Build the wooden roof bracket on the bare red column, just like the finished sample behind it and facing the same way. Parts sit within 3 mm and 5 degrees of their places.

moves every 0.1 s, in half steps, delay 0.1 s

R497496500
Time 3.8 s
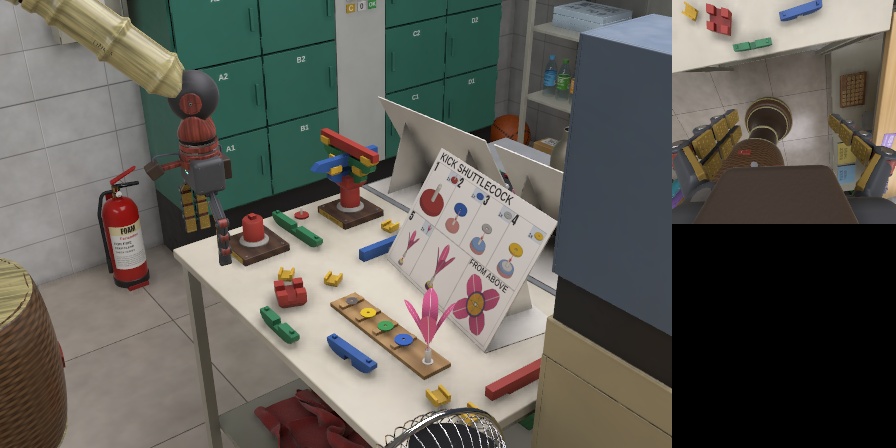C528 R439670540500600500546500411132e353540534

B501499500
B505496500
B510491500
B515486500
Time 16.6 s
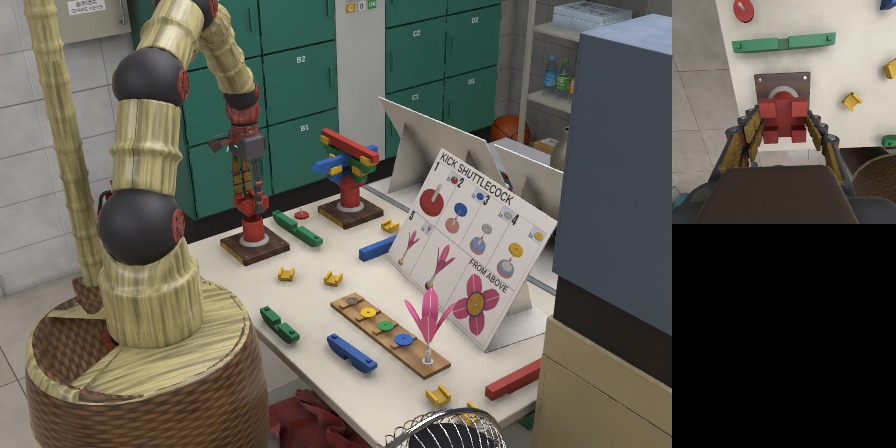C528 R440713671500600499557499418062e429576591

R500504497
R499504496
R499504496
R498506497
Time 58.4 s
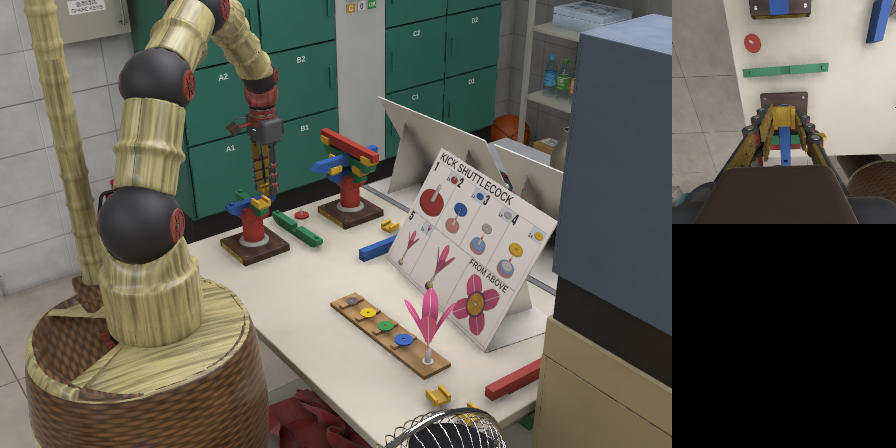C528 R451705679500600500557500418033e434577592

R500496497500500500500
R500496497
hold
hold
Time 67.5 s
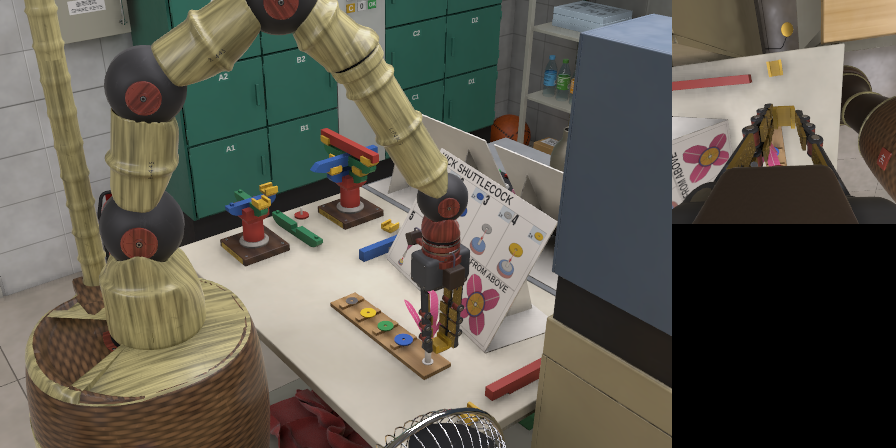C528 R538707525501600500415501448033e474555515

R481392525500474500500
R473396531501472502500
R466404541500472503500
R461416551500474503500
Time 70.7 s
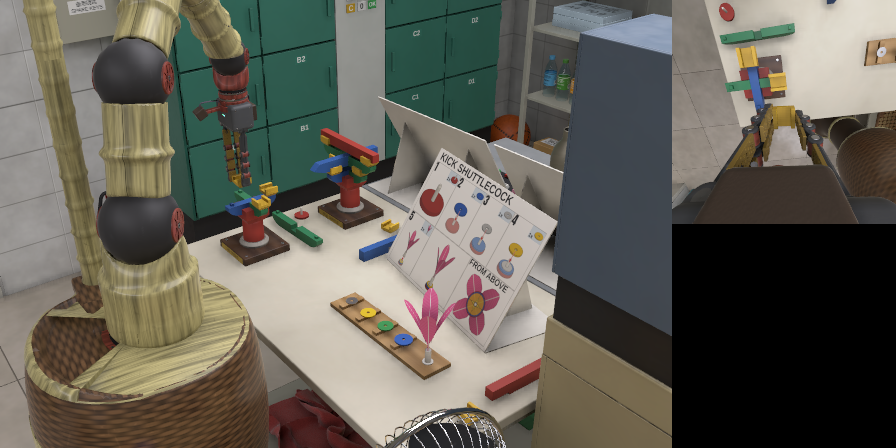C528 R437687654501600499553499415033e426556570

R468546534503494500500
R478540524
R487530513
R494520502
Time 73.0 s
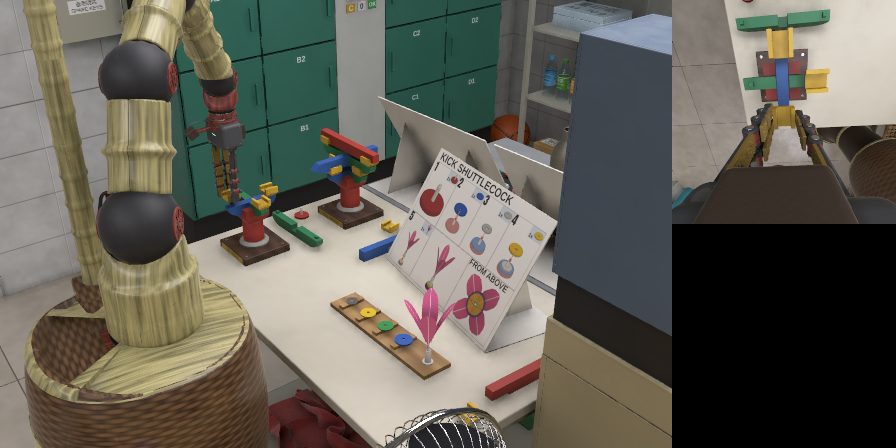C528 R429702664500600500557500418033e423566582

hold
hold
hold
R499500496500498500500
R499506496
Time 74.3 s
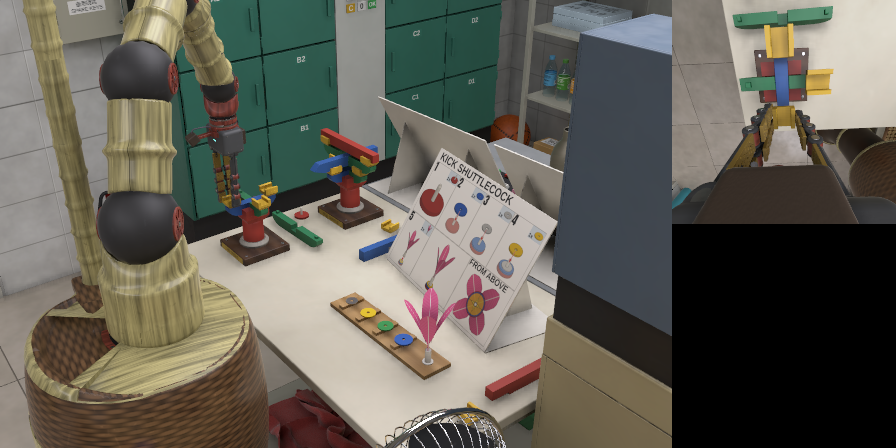C528 R429705664500600500557500418033e423568583

hold
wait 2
R500498497500500500513
hold
hold
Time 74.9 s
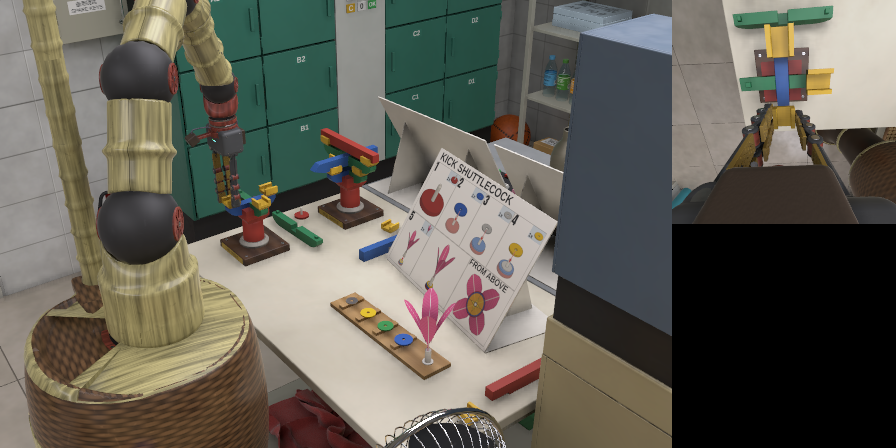C528 R429705664500600500557500418033e423568583

hold
hold
hold
hold
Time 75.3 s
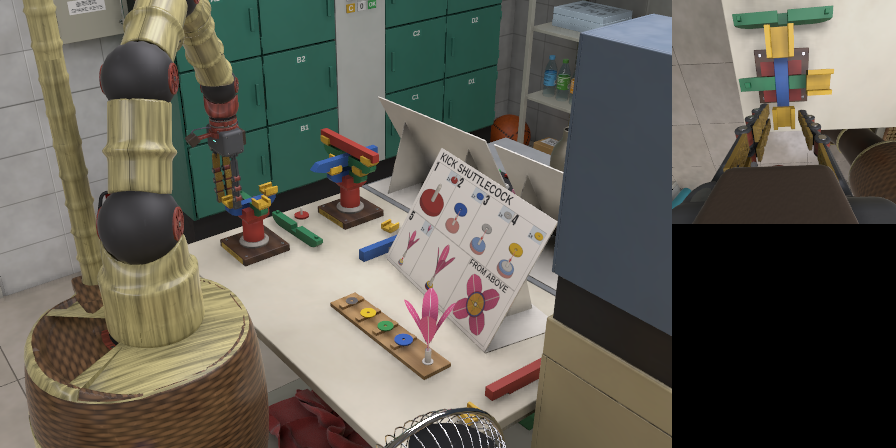C528 R429706664500600500557500418046e423568583

hold
R499488498
R499478498
R499464496
R501456494
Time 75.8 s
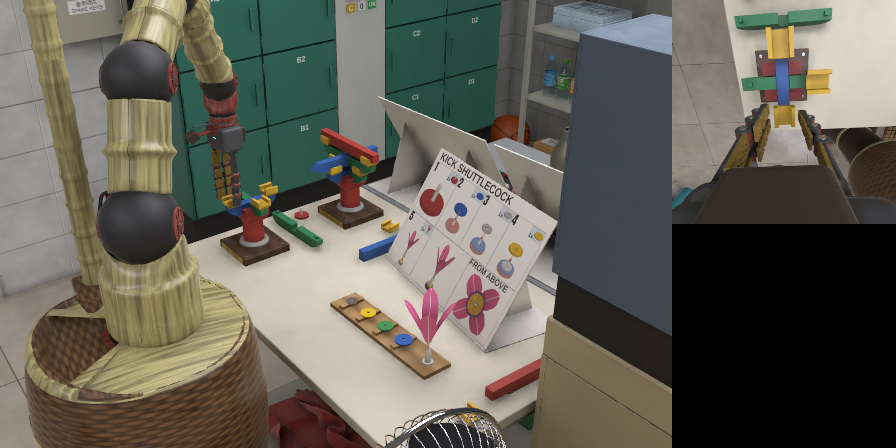C528 R429703664500600500557500418046e423567582

R506450488500500500510
R514446479
R524448466500496500500
R535456453500494500500
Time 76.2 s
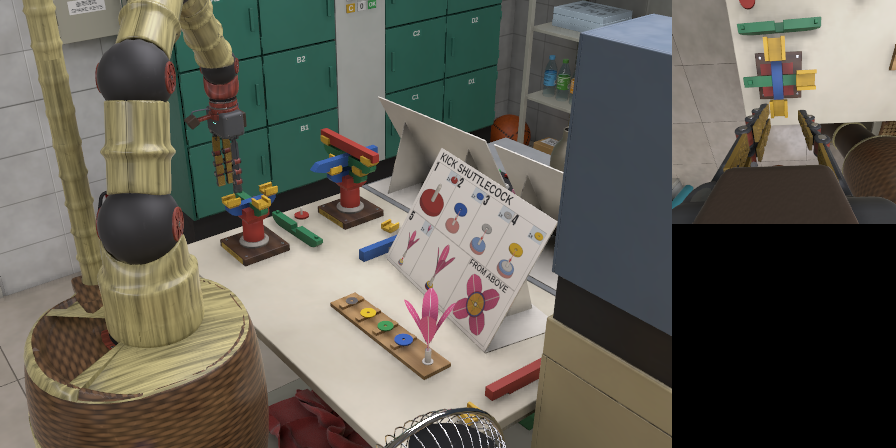C528 R431692661500600500558500418046e424561577

R546468439500492500500
R558478428500488500500
R563486418497484500500
R565488414499480498500
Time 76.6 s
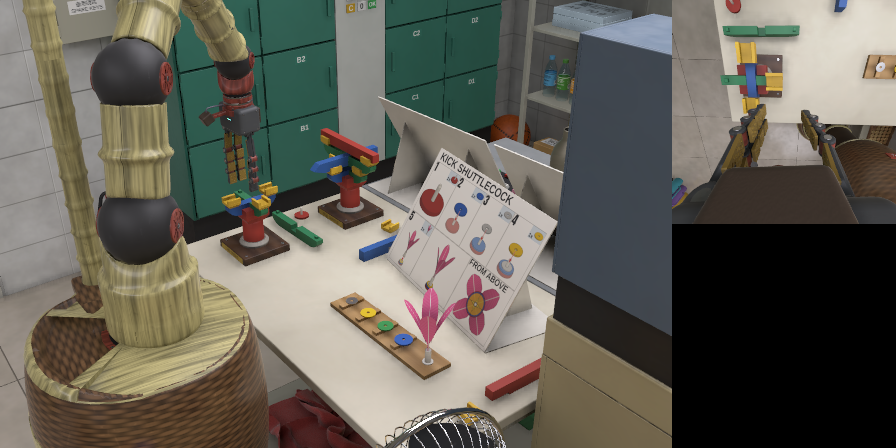C528 R442687647500600501564501423056e427554566

R567490413499478498500
R567494413499476498500
R568494415499474498500
R568494412497472500500
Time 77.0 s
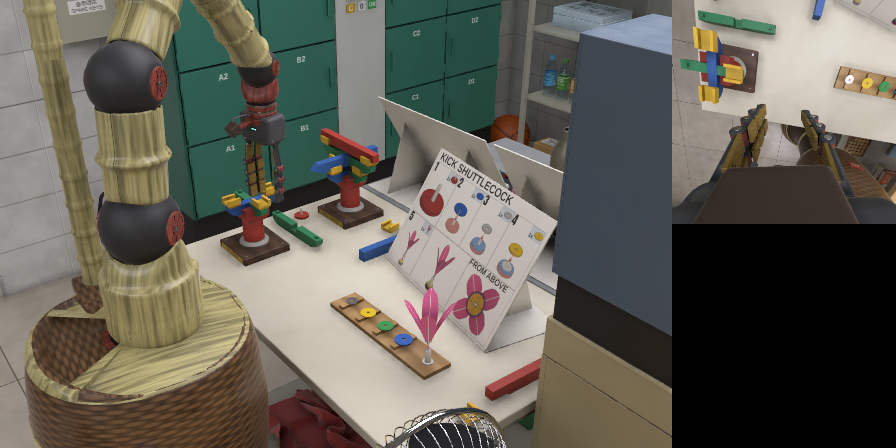C528 R457686628500600501576501435056e432548553

R568496412499472498500
R568496412499474498500
R568496412499474498500
R568498415499472498500
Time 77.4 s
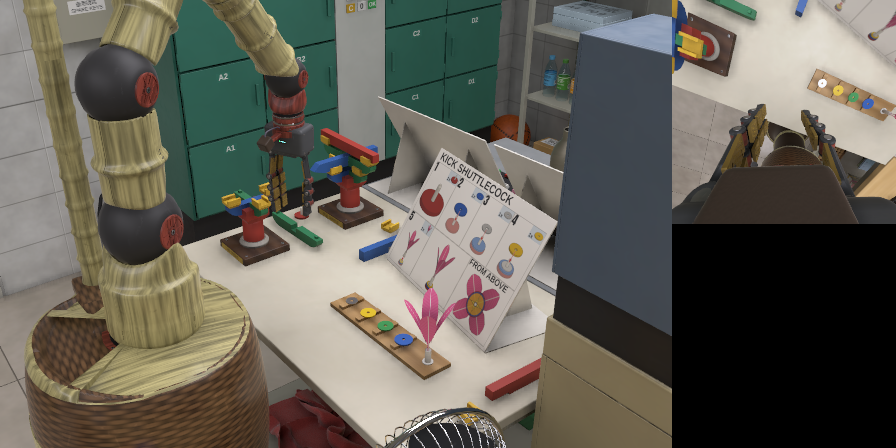C528 R472685609499600501588501452056e436545542

R568500415498472497500
R570500413498472497500
R568502412499472498500
R568502412499474498500
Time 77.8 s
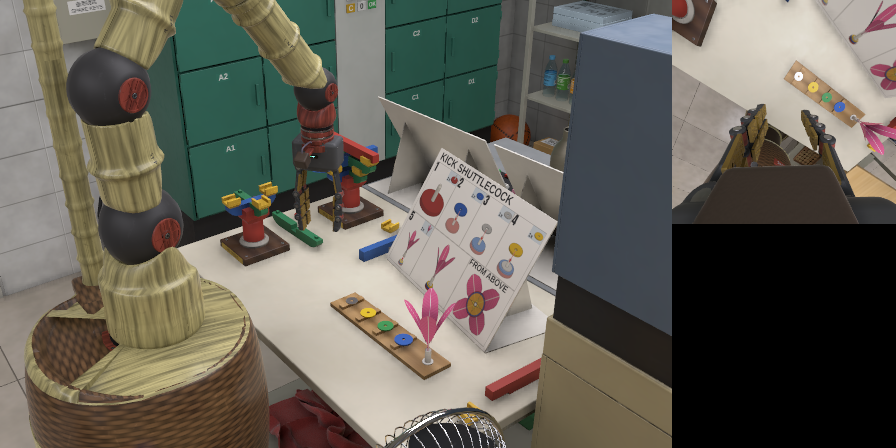C528 R487686591499600501596501472056e439543534

R568504412498474497500
R570506413498472497500
R570508413499472498500
R570508413499474498500
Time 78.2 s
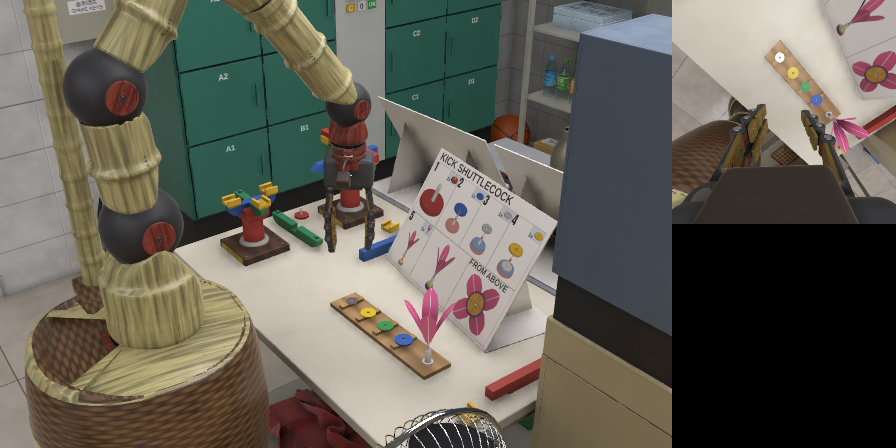C528 R502687572499600501600501492056e444543528

R570508413498474497500
R568510415498472497500
R568510415498472497500
R570512413499474498500
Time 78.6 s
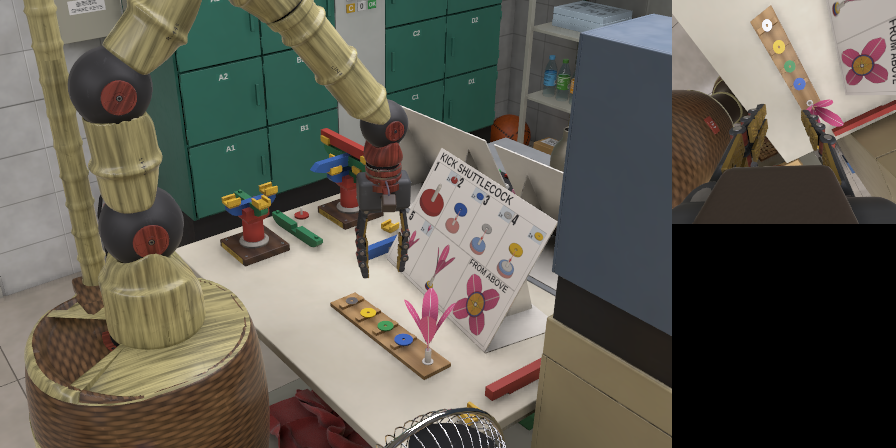C528 R517690554499600501599501513056e451544523

R570514413499474498500
R570516413498472497500
R569518416498472497500
R566524419498474497500
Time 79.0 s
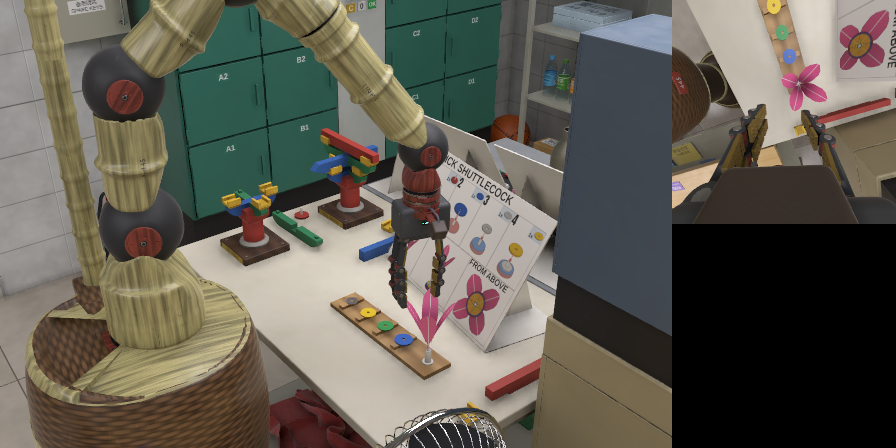C528 R532694535499600501594500533056e461548518

R561536422499474498500
R558550428499476498500
R551562438498478497500
R540574451498482497500
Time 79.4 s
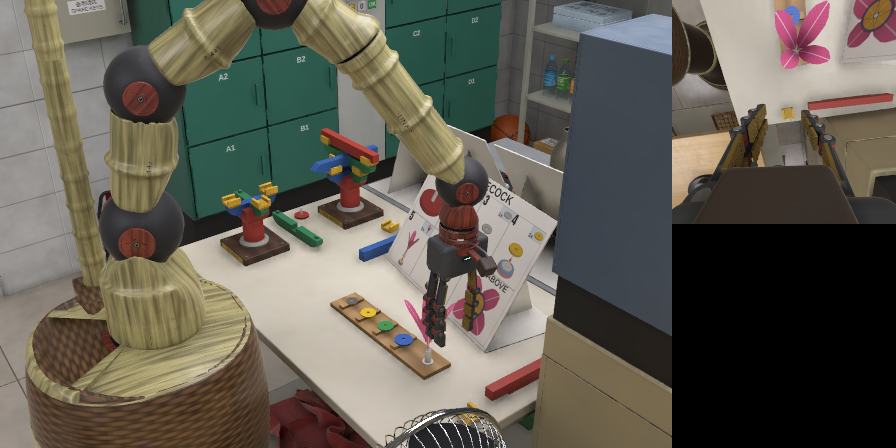C528 R545703519499600501587500550056e474554513

R529582462499486498500
R519584473499490498500
R512574483498492497500
R507560492
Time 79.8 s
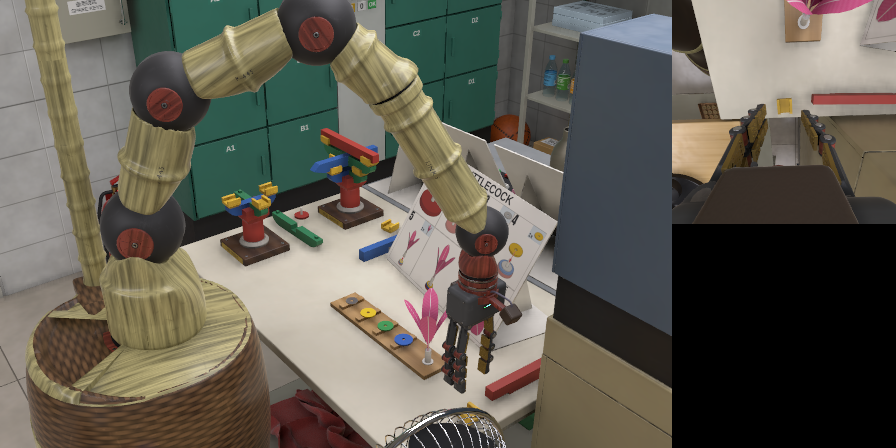C528 R551721511499600501581501558056e488566509

R502544499
R500528500
R498514501
R497506500
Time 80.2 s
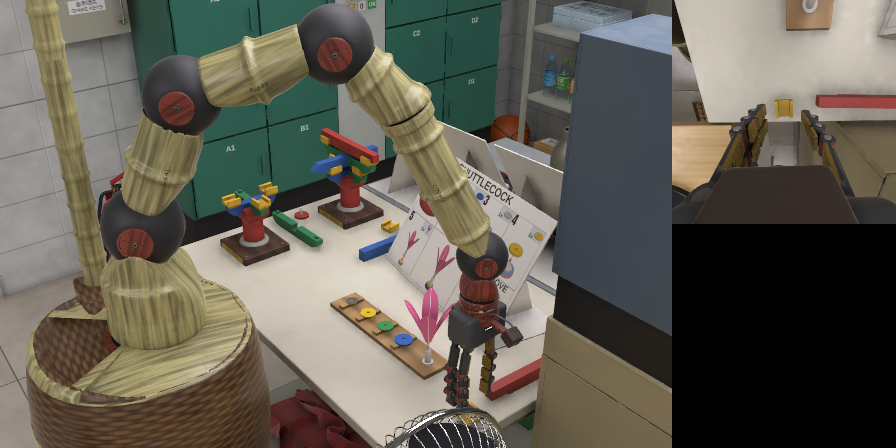C528 R552730510500600500581500559056e494573509

hold
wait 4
R497498502
R496498505
hold
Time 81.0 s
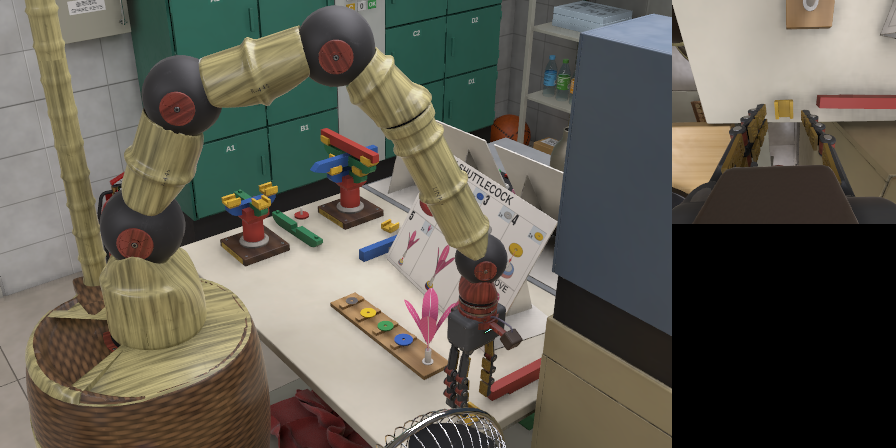C528 R552731510500600500581500559056e495574509

hold
hold
R496516501500498500500
R496534501500498500486
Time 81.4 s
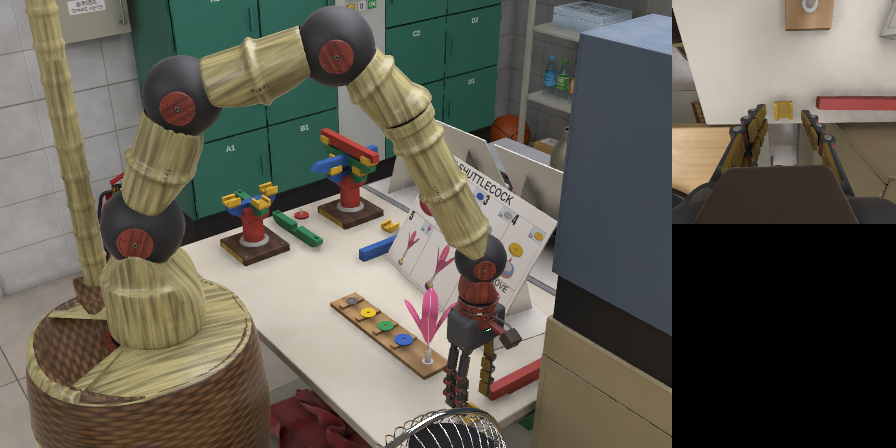C528 R552731511500600500581500559056e495574509

R496540501
R500530500
R498514501
hold
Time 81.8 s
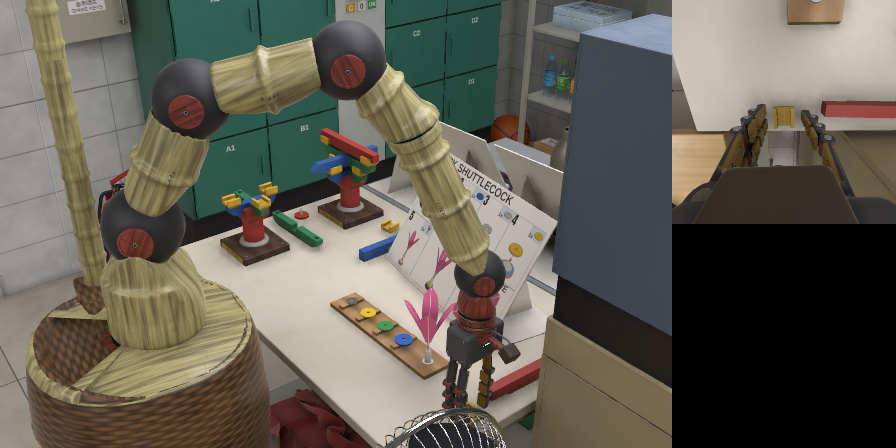C528 R552739511499600500580500560056e499579509

hold
R497496500500500500481
R497498500
hold
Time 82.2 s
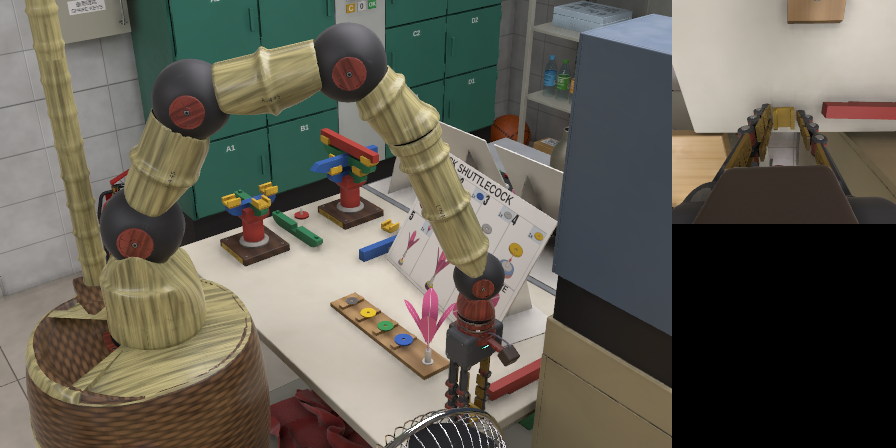C528 R552739511500600500580500560039e499580510

hold
hold
hold
hold
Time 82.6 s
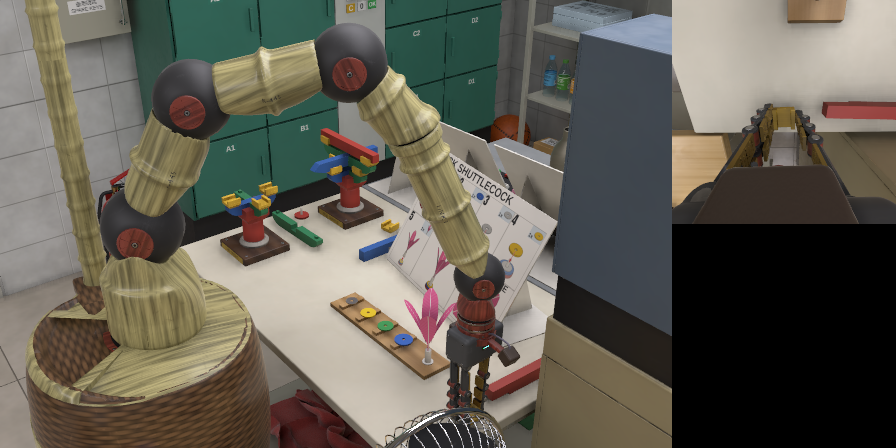C528 R552740511500600500580500560033e499580509

hold
R498484501
R498468501
R497448502
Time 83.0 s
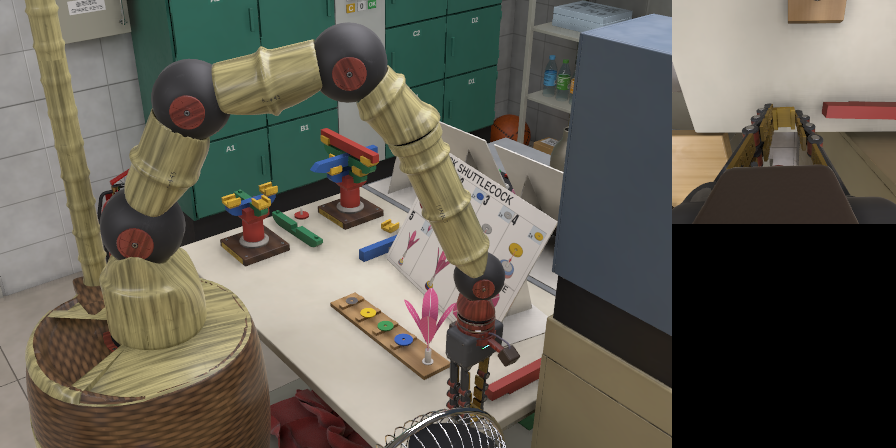C528 R552739511500600500580500560033e498579509

R494434505
R493414508
R489402511
R486396518
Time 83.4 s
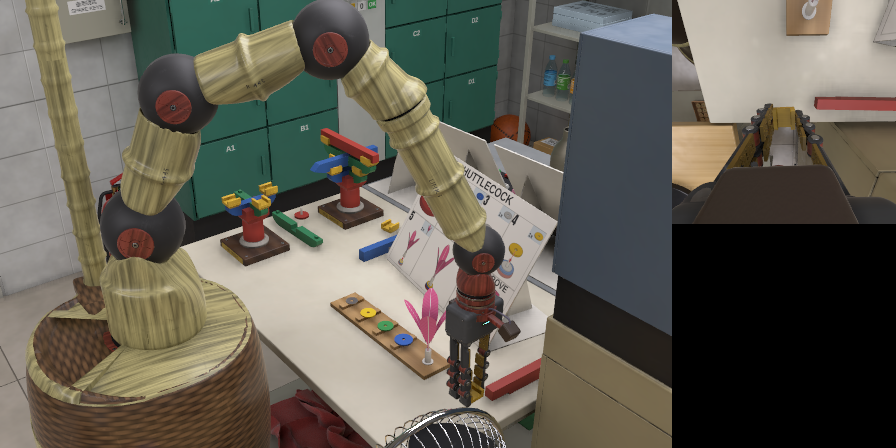C528 R551725512500600500580500560033e491570510

R482396526
R474404538
R467414548
R455430560
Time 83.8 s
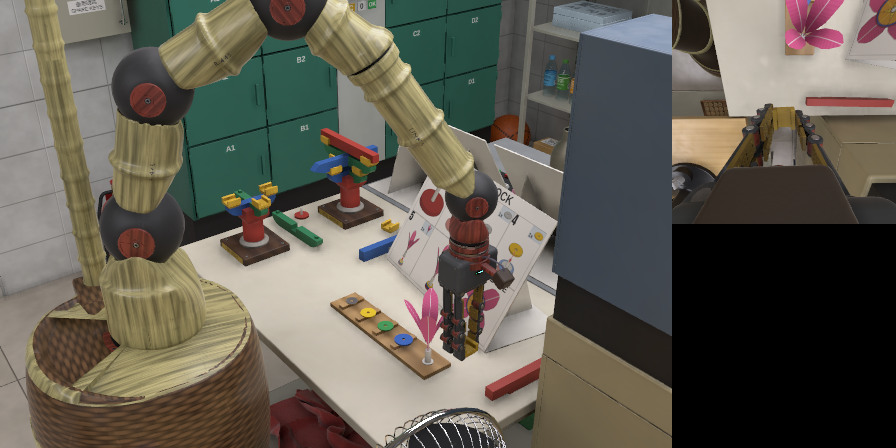C528 R547703517501600500580500560033e477556512

R448444570
R443462580
R441476584501502502500
R436488587
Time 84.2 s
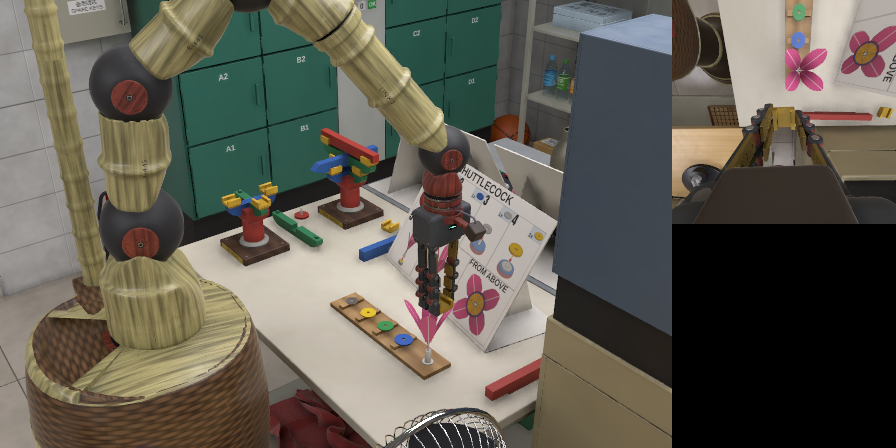C528 R537691532501600499580500560033e464548517

R434496589
R434500589
R434500589
R436500590
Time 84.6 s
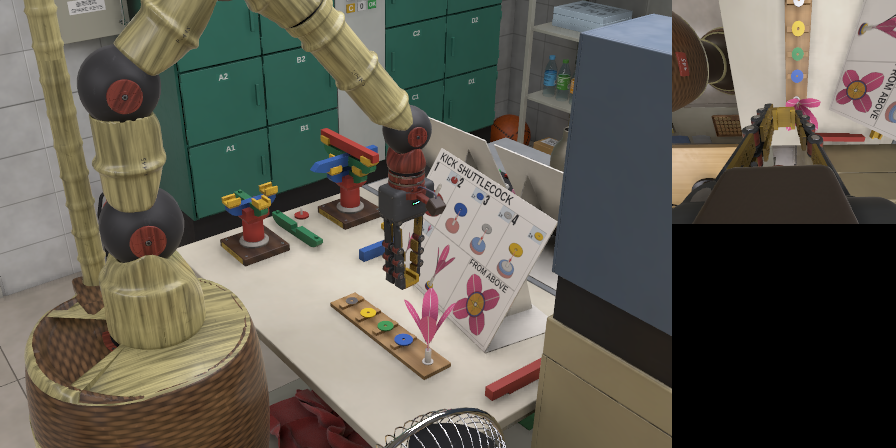C528 R524690551500600499581500559033e456546523

R436500587
R436500587
R436500587
R436500587
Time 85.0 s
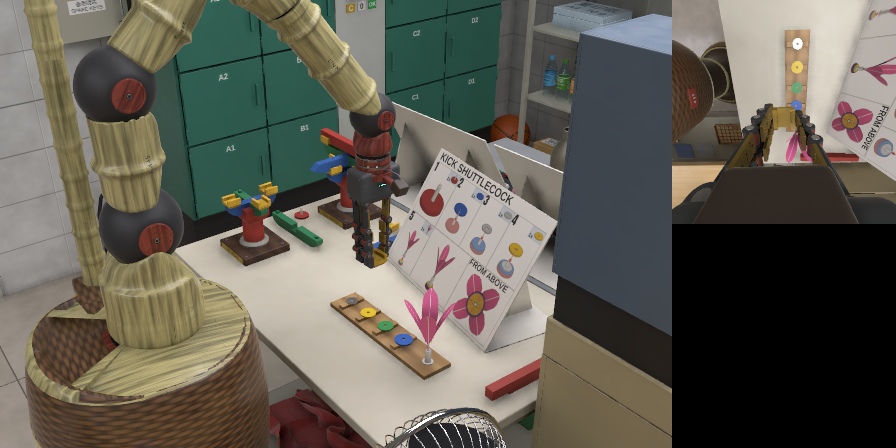C528 R510691571501600499581500559033e450546530

R436500587
R434500589501502502500
R434500589
R436500587
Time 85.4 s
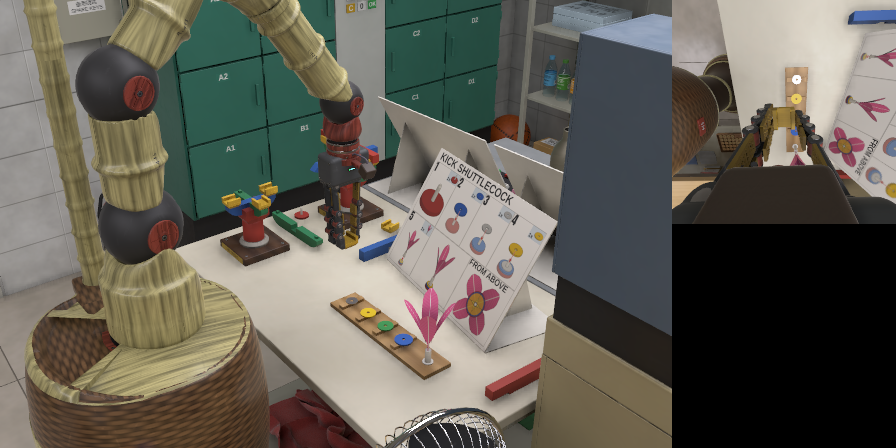C528 R496691590501600499581500559033e446546538

R436500587
R436500587
R436500587
R436500587
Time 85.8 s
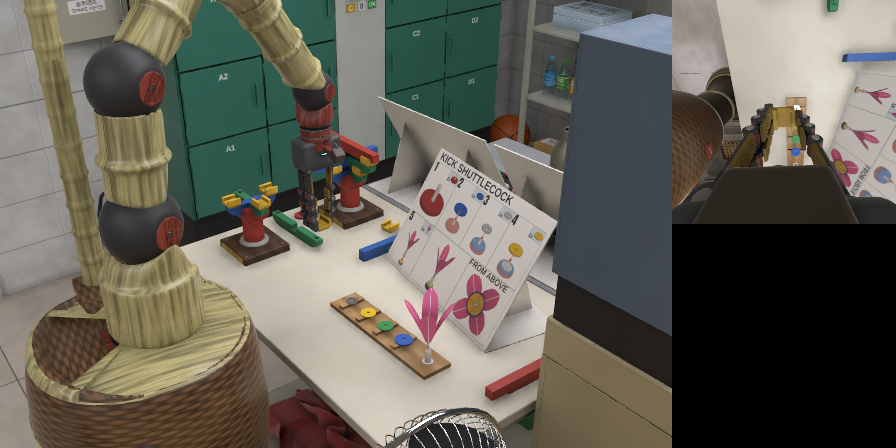C528 R483691610501600499581500558033e443548547

R436500587
R436500587503502500500
R434500589
R434500589
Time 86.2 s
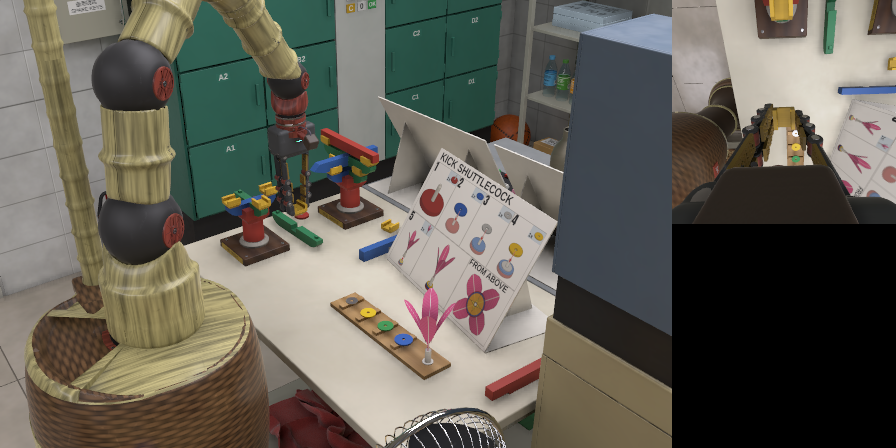C528 R469692629501600499582500558033e439552558

R436500587
R436500587
R436500587
R436502587
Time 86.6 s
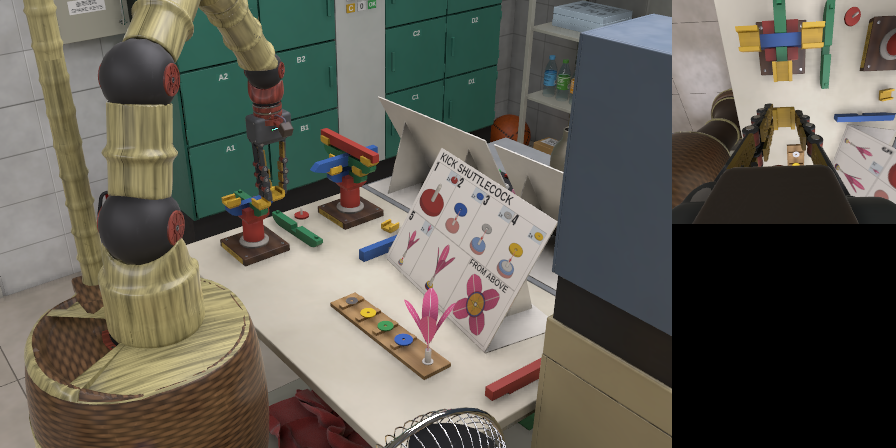C528 R456692649501600499582500558033e434558570

R436502587
R438506583
R443508577
R451516564
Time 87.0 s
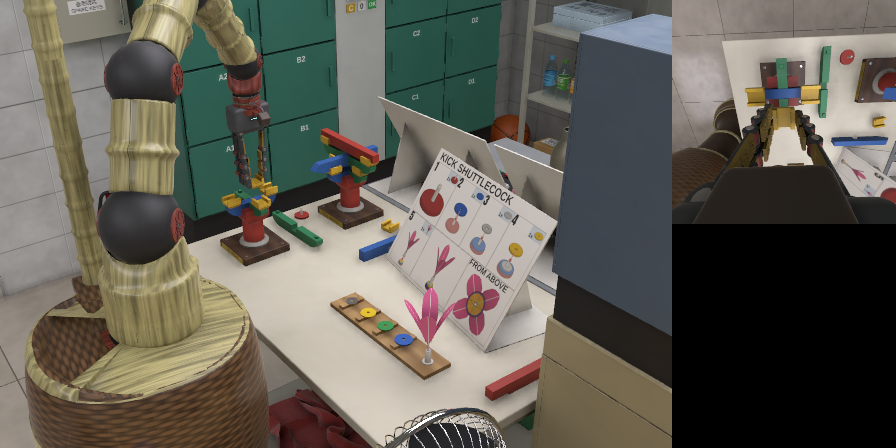C528 R442693669501600499582500558033e429566582

R460518553
R473520536
R482518522
R487514510
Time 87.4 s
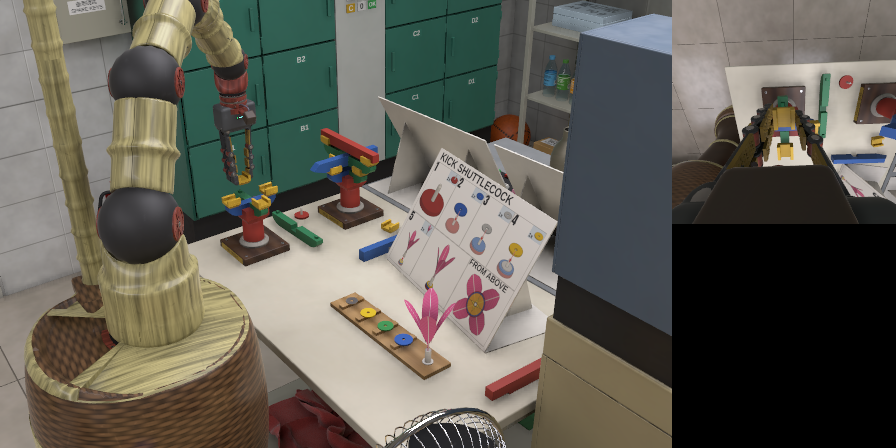C528 R434698681501600499582500558033e425574591

R494510502
R499504498
R500502497
hold
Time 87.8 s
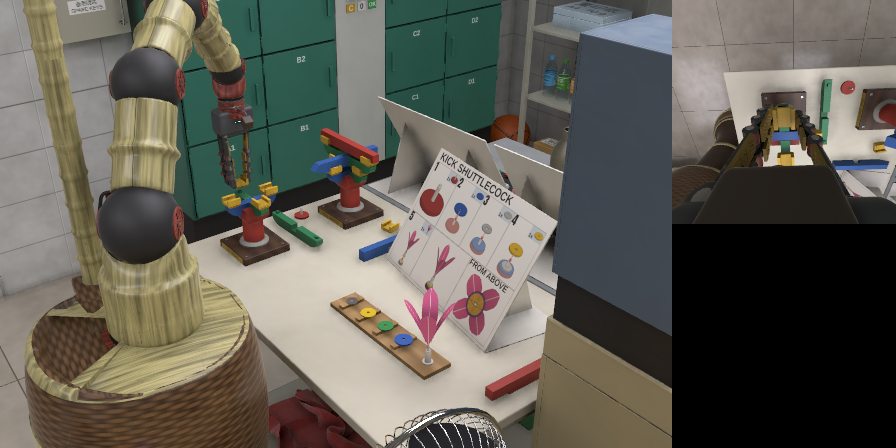C528 R432701683500600500582500558033e424576593

hold
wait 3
R501494494
hold
R501496494
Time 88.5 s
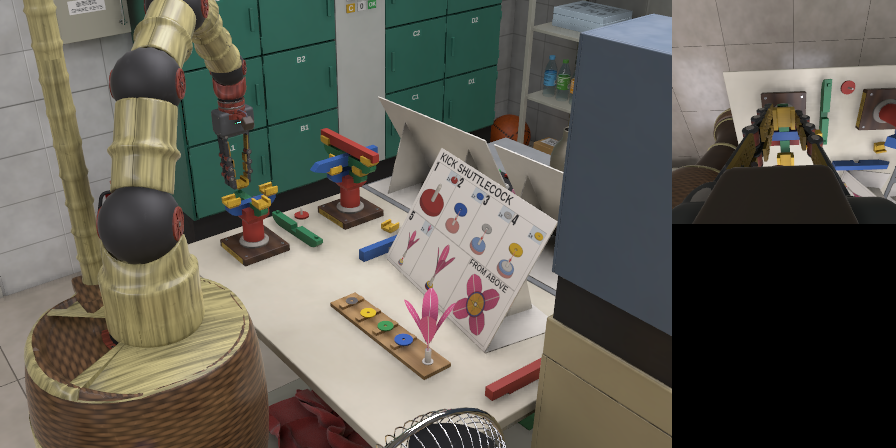C528 R432701683500600500582500558033e425576593

hold
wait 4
R498498497
R495502496
R495504496
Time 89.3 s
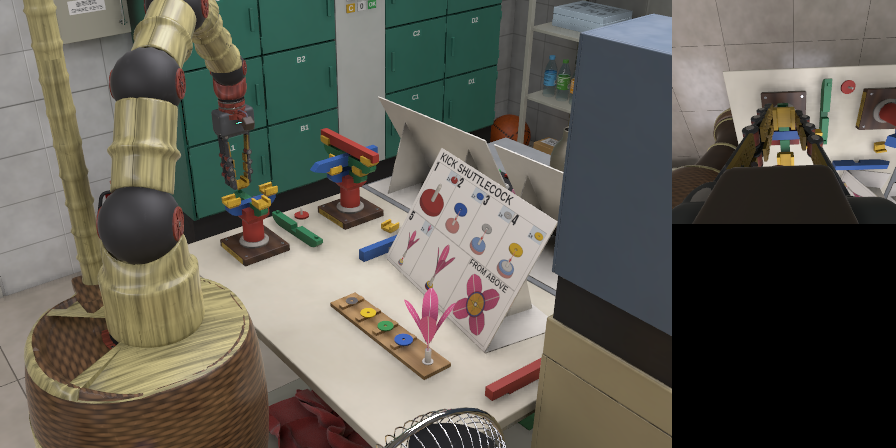C528 R432701682500600500582500558033e425576592

R498504497
R500504497
R500504497
R499504496
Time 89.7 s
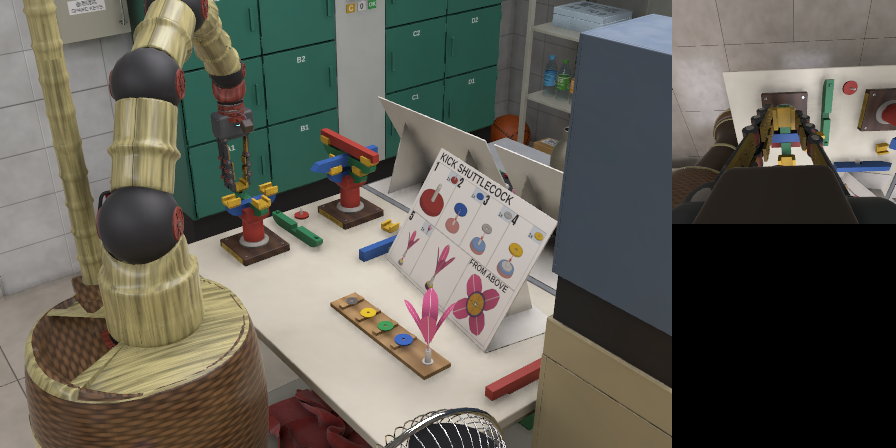C528 R432703682500600500582500558033e424577593

R499504496500502500500
R499504498
R499500498
hold
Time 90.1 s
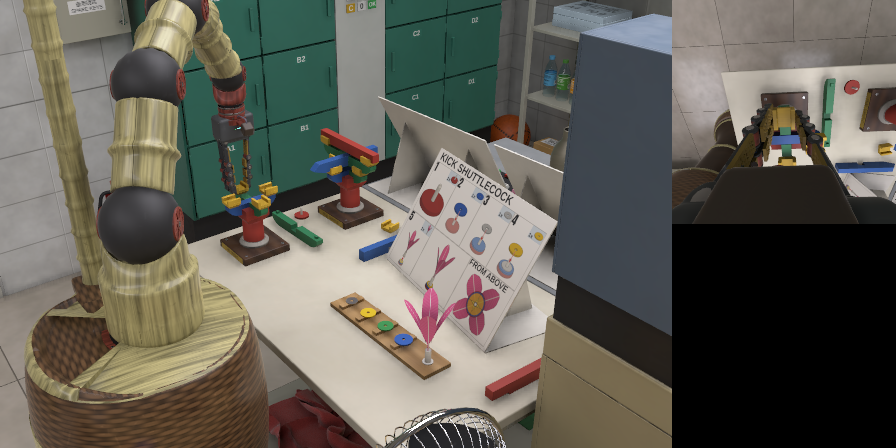C528 R432705682500600500582500557033e425578594

hold
hold
R500496497500500500513
hold
hold
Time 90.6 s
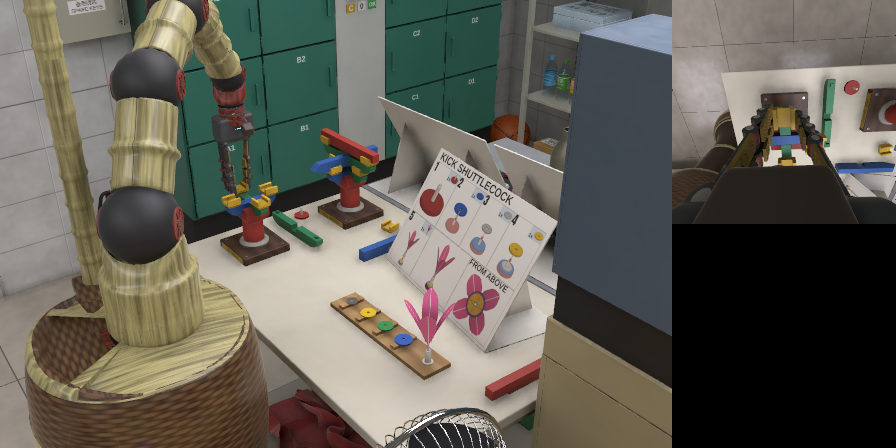C528 R432705682500600500582500557033e425578594

hold
hold
hold
R498496497
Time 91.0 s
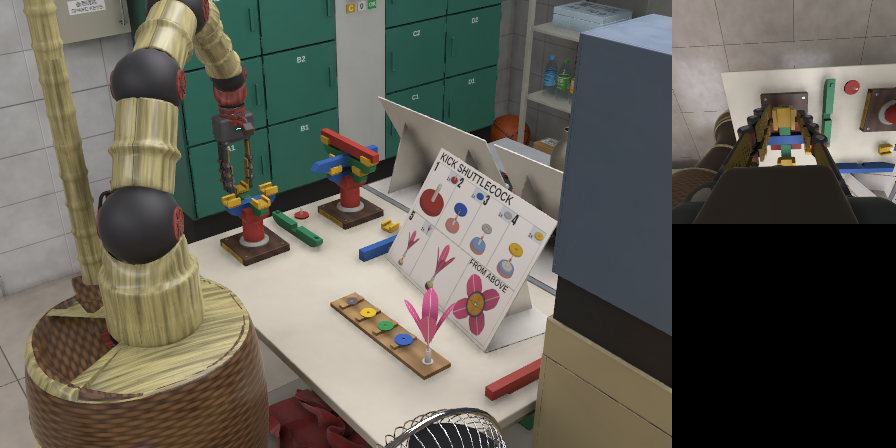C528 R432705682500600499582500557046e425578594

hold
R499490496
R500478497
R500464497
R502452496
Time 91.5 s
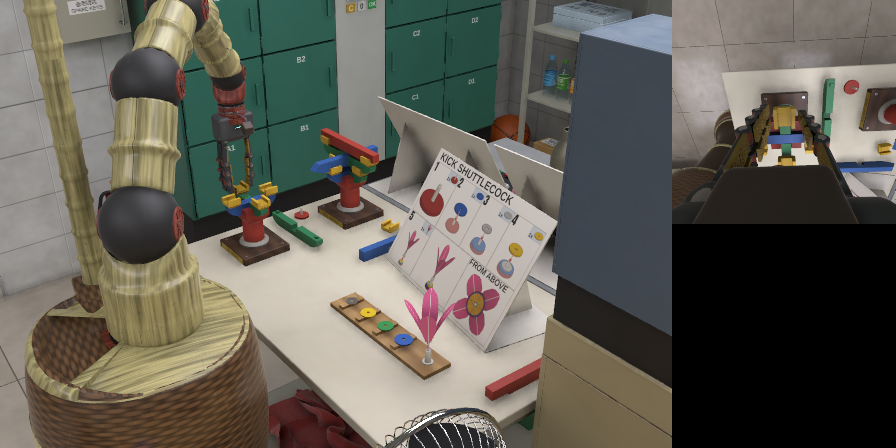C528 R432703682500600500582500557046e425577593

R509442495500500500496
R520432497
R536432495
R552440492
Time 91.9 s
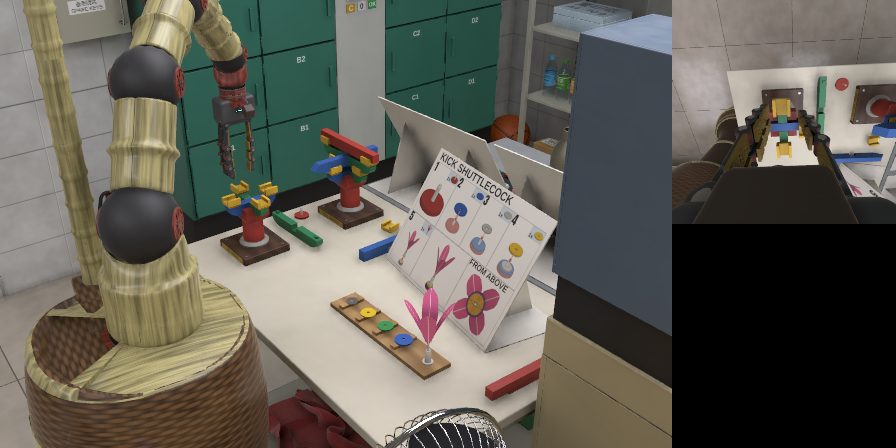C528 R434692682500600500582500557046e425572589

R568452493
R579466492500498500500
R585484492
R584502491
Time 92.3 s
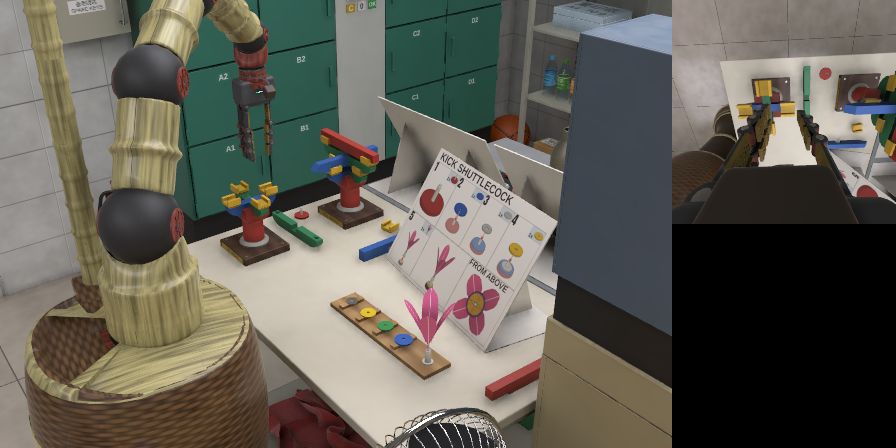C528 R449682681500600500582500557042e432568586

R574524491
R562544492502498499500
R548562493
R536578495
